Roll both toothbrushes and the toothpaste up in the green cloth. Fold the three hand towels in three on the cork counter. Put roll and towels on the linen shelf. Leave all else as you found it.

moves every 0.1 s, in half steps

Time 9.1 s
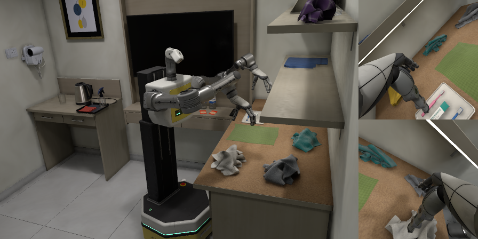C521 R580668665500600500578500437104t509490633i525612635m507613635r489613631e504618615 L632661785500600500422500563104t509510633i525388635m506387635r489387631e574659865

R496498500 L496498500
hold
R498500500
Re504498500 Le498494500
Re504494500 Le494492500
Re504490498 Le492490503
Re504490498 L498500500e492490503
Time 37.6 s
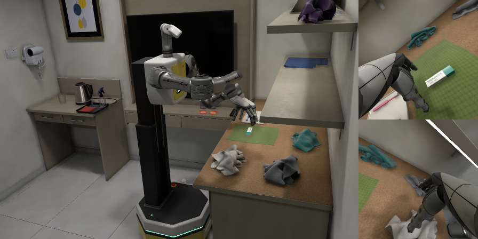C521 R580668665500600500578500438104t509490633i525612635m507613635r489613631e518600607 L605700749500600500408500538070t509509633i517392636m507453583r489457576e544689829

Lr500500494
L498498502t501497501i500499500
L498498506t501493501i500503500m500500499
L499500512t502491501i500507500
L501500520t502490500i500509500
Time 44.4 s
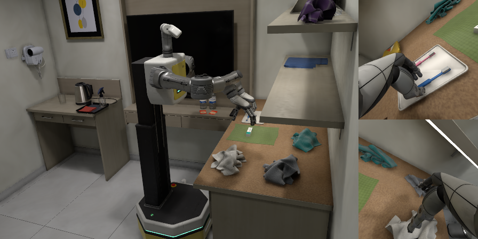C521 R580668666500600500578500438104t509490633i525612635m507613635r489613631e518600607 L617710810500600500408500538028t515472634i525428635m506428635r489428632e521670868

Li500502500
Lt500494498i500504499m500502499
Lt500498500i500501500m500501500
Lt500497500i500501500m500501500
Lt500502501i500499501m500499501
Lt500501500i500499500
hold
L498498500500500498500
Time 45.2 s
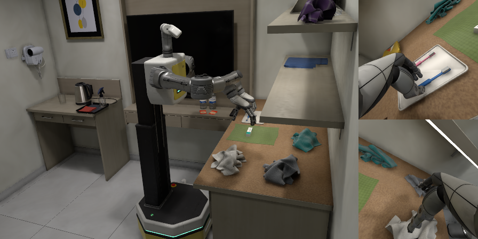C521 R580668666500600500578500438104t509490633i525612635m507613635r489613631e518600607 L617710810500600500408500538023t515469634i525430635m506429636r489429632e521670868

hold
L496500498
hold
hold
L498498500500500498500
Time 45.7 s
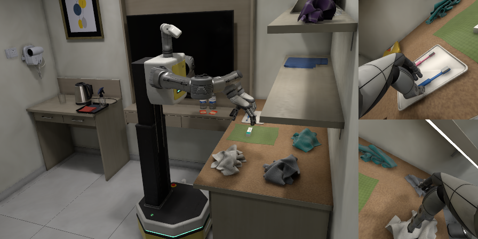C521 R580668666500600500578500438104t509490633i525612635m507613635r489613631e518600607 L617710810501600500408501538024t515469634i525430635m506429636r489429632e520670868

hold
hold
L498498498
L498500498500500498500
hold
hold
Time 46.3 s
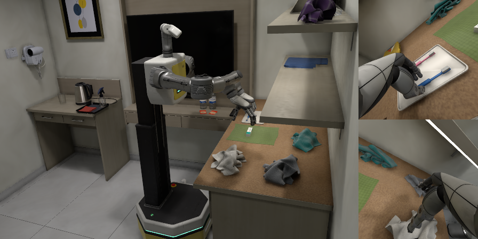C521 R580668666500600500578500438104t509490633i525612635m507613635r489613631e518600607 L617711810502600500408502538024t515469634i525430635m506429636r489429632e519671868

hold
L496498498498500498500
hold
hold
L498500500
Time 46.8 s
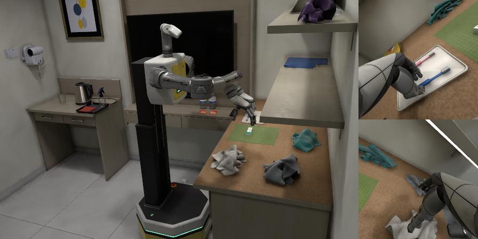C521 R580668666500600500578500438104t509490633i525612635m507613635r489613631e518600607 L617711810503600499408503538024t515469634i525430635m506429636r489429632e518671868

hold
hold
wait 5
L498500498
L498502498
L498506498
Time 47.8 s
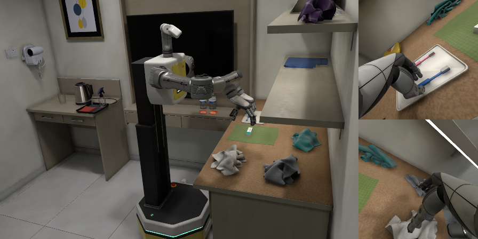C521 R580668666500600500578500438104t509490633i525612635m507613635r489613631e518600607 L617712810503600499408503538024t515469634i525430635m506429636r489429632e518671868

L498508500
L496510500
L496510498
L498510498
L498510500
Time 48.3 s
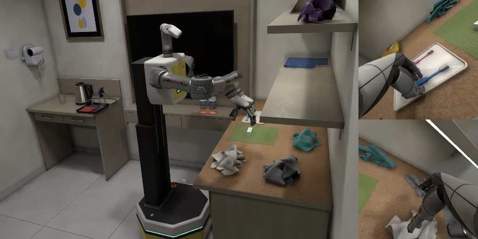C521 R580668666500600500578500438104t509490633i525612635m507613635r489613631e518600607 L617714810503600499408503538024t515469634i525430635m506429636r489429632e517672867

L498510500
L498508500
L498506498t500502501
L498504498
L498498500
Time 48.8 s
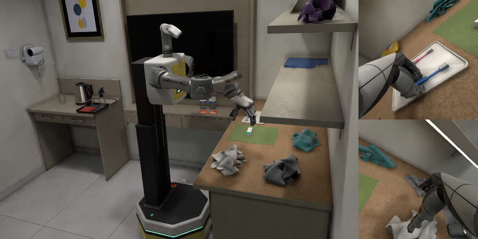C521 R580668666500600500578500438104t509490633i525612635m507613635r489613631e518600607 L617716810503600499408503538022t516468634i525430635m506429636r489429632e517673866

Lt499503501
Lt499504501
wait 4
Lt499503500
hold
hold
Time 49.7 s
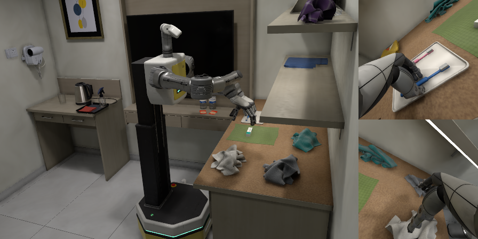C521 R580668666500600500578500438104t509490633i525612635m507613635r489613631e518600607 L617716810503600499408503538025t515470634i525430635m506429636r489429632e517673866

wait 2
L496500500t500499500i500501500m500503499r500503500
Lt501495500i500504500m500506499r500505500
Lt501491500i500504500r500506500
Lt501496500i500505500m500504500r500506500
Lt501496500i500505500m500504500
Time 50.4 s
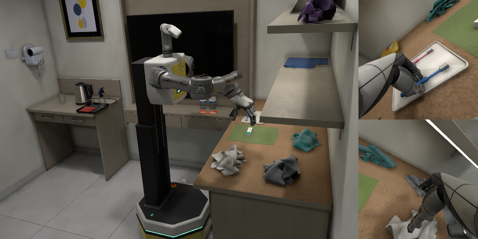C521 R580668666500600500578500438104t509490633i525612635m507613635r489613631e518600607 L617716810503600499408503538014t516465634i525434635m506435635r489436632e517673866

L496500498502500502500i500502500m500501500
Lt500495499i500501499
L498500500500500500500t501492497i499503498m500501499r500502500
Lt500492498
Lt500493498i500505499r500503499
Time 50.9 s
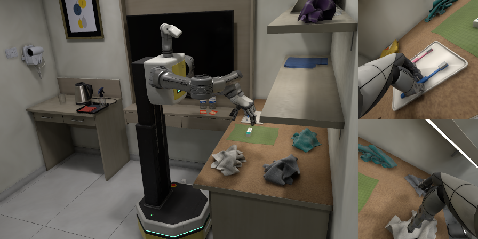C521 R580668666500600500578500438104t509490633i525612635m507613635r489613631e518600607 L617716810502600499408502538010t517462634i524436635m506436635r489438632e517673867

Lt500494499i500505499
Lt500494499
Lt500493498
Lt500493498
Lt500493498
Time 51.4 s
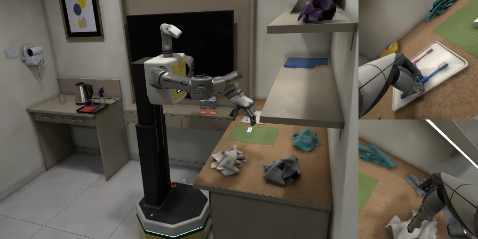C521 R580668666500600500578500438104t509490633i525612635m507613635r489613631e518600607 L617716810502600499408502538009t517462634i525436635m506436635r489439631e517673867

Lt500493498
Lt500493498
Lt500493498
Lt500494498
Lt500494498
L498498498t500493498
L498496498t500493498
L498492498t500493498
L498484498t500493498
L498480498t499493498
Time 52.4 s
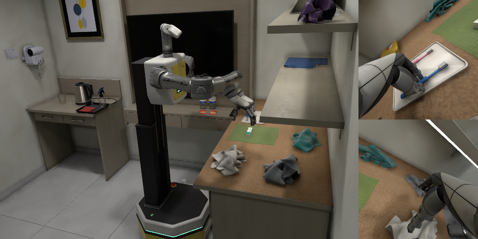C521 R580668666500600500578500438104t509490633i525612635m507613635r489613631e518600607 L617715810502600499408502538010t516462634i525436635m506436635r489439631e518672867

L498476498t499493498
L498476496t499493498
L500476496t499493498
L500478496t499493498
L498482498t499493498
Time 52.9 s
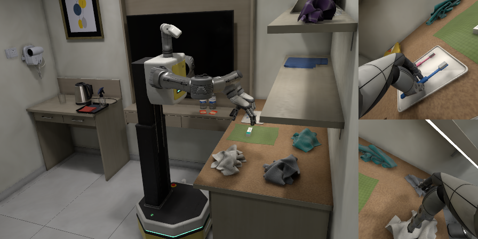C521 R580668666500600500578500438104t509490633i525612635m507613635r489613631e518600607 L617710810502600499408502538010t516462634i525436635m506436635r489439631e519670868

L498486498t499493498
Lt499493498
Lt499493498
Lt499493498
Lt499493498
Lt499493498
L495492492t499493498
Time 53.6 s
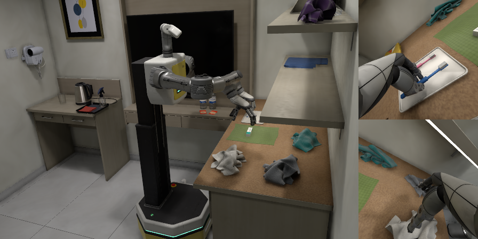C521 R580668666500600500578500438104t509490633i525612635m507613635r489613631e518600607 L617708810502600499408502538010t516462634i525436635m506436635r489439631e520670869

L493488484t499493498
L490486475t499493498
L488486469t499493498
L485490459t499493498
L482496451t499493498
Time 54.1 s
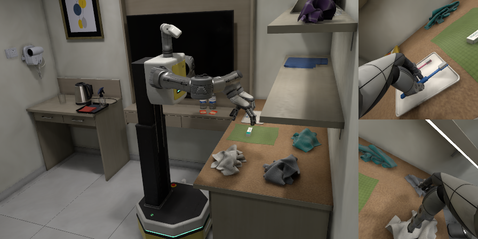C521 R580668666500600500578500438104t509490633i525612635m507613635r489613631e518600607 L614706802502600499408502538010t516462634i525436635m506436635r489439631e521672866

L477498440500502500500t499493498
L473498428t499493498
L468498416500502500500t499493498
L465500410500504500500t499493498m500501500
L465500406t499493498
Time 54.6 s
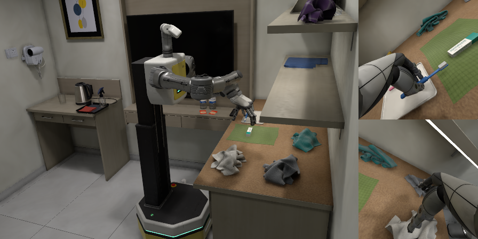C521 R580668666500600500578500438104t509490633i525612635m507613635r489613631e518600607 L607706782502600500408502540010t516462634i525436635m506436635r489439631e525680856

L465500404500504500500t498493498
L463500405498504500500t498493498
L463498407498504500500t498493498
L465500410500504500500t498493498
L468500418500504502500t498493498i499504499
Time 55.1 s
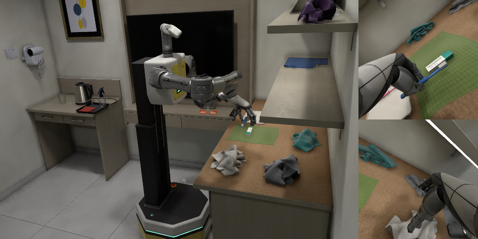C521 R580668665500600500578500438104t509490633i525612635m507613635r489613631e518600607 L599706758502600500410502543010t516462634i525436635m506437635r489439631e530690839

L471502428500504502500t498493498
L475500438t498493498
L480500453498502500500t498493498
L485502467498502500500t498493498
L490508479t498493498
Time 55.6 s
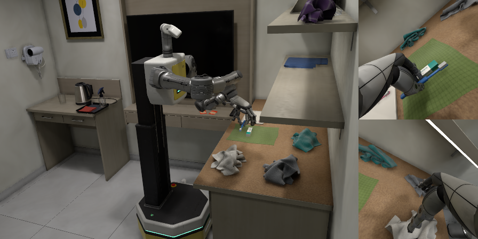C521 R580668665500600500578500438104t509490633i525612635m507613635r489613631e518600607 L594707745502600499411502545010t516462634i524436635m506437635r489439631e532694827

L493516484t498493498
L495522488t498493498
L495526488t498493498
L495528490t498493498
L495528492t498493498
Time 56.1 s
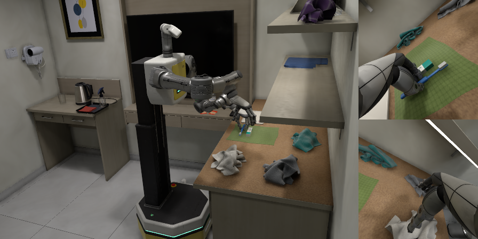C521 R580668665500600500578500438104t509490633i525612635m507613635r489613631e518600607 L593714742502600499411502545010t516462634i524436635m506437635r489439631e530696825

L496522496t498493498
L498514498t498493498
L498508500t498493498
Lt497493498
Lt497493498
Lt497493498
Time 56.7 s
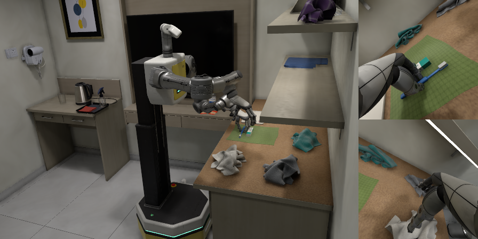C521 R580668665500600500578500438104t509490633i525612635m507613635r489613631e518600607 L593717742502600499411502545010t516462634i524436635m506437635r489439631e528696825

Lt497493498
Lt497493498
Lt497493498
Lt497493498
Lt497493498
L500498502t497493498
Lt497493498
Lt497493498
Lt497493498
Lt497493498
Lt498497499i500502499r500501500
Lt500499500i500501500r500501500
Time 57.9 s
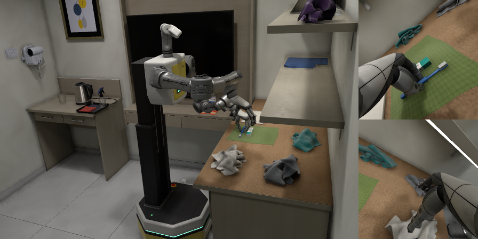C521 R580668665500600500578500438104t509490633i525612635m507613635r489613631e518600607 L593716742502600499411502545010t516463634i524436635m506437635r489439631e528696825

Lt500501500i500499500m500499500r500499500
Li500499500
Lt500501500i500498500m500498500r500498500
Lt500501500m500498500r500498500
Lt500503500i500497500m500496500r500496500
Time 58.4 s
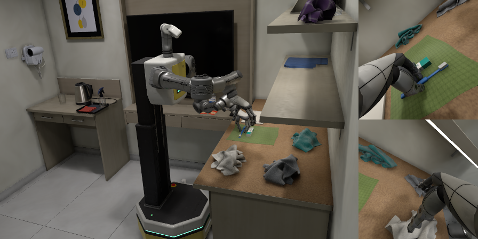C521 R580668665500600500578500438104t509490633i525612635m507613635r489613631e518600607 L593716742502600499411502545014t516465634i524434635m506435635r489437632e528696825

L498498500r500497500
hold
hold
hold
L498496502
hold
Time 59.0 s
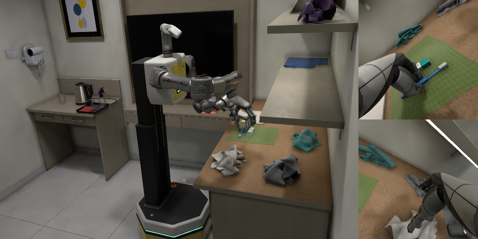C521 R580668665500600500578500438104t509490633i525612635m507613635r489613631e518600607 L593716742502600499411502545019t516467634i525432635m506432635r489434632e528696825

Lr500499500
L496498500t500501500r500496500
Lm500499500
Li500499500
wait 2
L500484502
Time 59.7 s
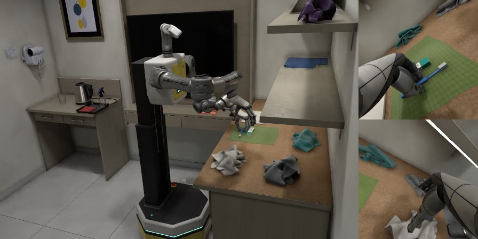C521 R580668665500600500578500438104t509490633i525612635m507613635r489613631e518600607 L592716742502600499411502545021t516468634i525431635m506431635r489430632e528696825

L500468504
L500454504
L502452506
L505464510
L507480514e519490509
